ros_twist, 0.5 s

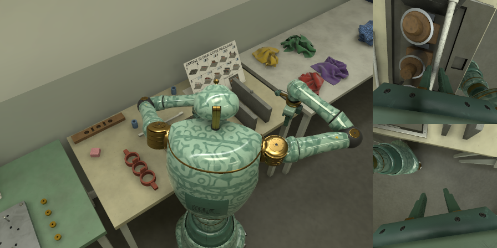R 349 -327 1108, 0 -2 -100, 93 -36 1, 42. L 375 109 950, 0 0 -100, -69 -72 0, 18. Base. Camera -687 -74 2221, 63 16 -76, 20 -98 -4

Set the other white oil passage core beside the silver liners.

right_twist: {linear: {x: 0.000, y: 0.000, z: 0.000}, angular: {x: 0.00, y: 0.00, z: 0.00}}
right_gripper: {position: 0.042}
left_twist: {linear: {x: 0.031, y: 0.090, z: 0.111}, angular: {x: 0.00, y: 0.00, z: 0.00}}
left_gripper: {position: 0.052}
cmd_vel: {linear: {x: 0.000, y: 0.000}, angular: {z: 0.000}}
